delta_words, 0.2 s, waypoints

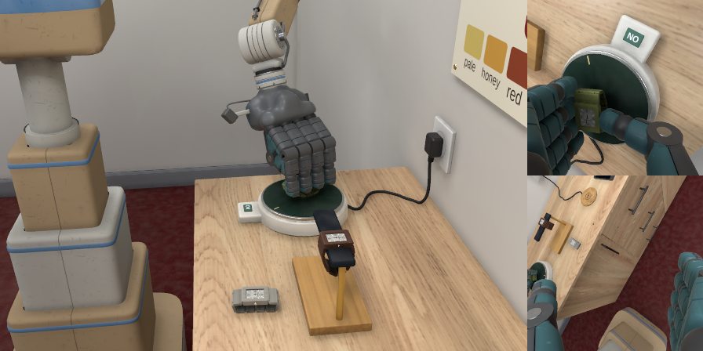R -433 266 607, 59 79 -16, -72 43 -55, 156, tips 0 -96 181, 43 93 184, 14 93 184, -14 93 184, -43 93 184. L 49 507 968, 21 92 -33, -49 39 78, 26, tips 0 -7 169, 43 -59 183, 14 -59 183, -14 -59 183, -43 -59 183. Camera 568, -1 46 89, 100 2 0

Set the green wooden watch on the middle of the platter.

R right 0 tipaway 0 L down 8 away 1 tipaway 0 close 15t500490494i500508500m500508500r500508500l500508500
